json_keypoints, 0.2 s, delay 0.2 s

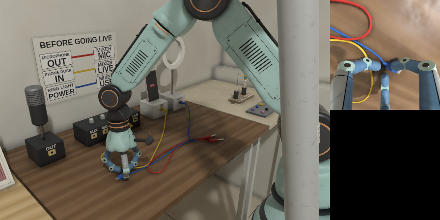R 388 206 7, -7 0 -100, 1 100 0, 23, tips 0 -18 132, 18 11 132, -17 10 133. Base. Camera -166 620 493, 63 -68 -38, -73 -68 0
{"arm": {"points": [396.5, 205.8, 126.4, 387.4, 184.2, 6.7, 387.9, 227.7, 6.7], "thumb": [0.0, -18.0, 132.4], "index": [18.3, 11.5, 131.5], "middle": [-17.0, 9.6, 132.8]}, "base": [0.0, 0.0, 0.000]}

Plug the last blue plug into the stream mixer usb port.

{"arm": {"points": [398.9, 207.0, 124.7, 382.8, 185.4, 5.9, 384.1, 228.3, 5.6], "index": [18.3, 10.4, 134.7], "middle": [-16.1, 9.3, 132.6]}, "base": [0.1, 0.0, 0.000]}
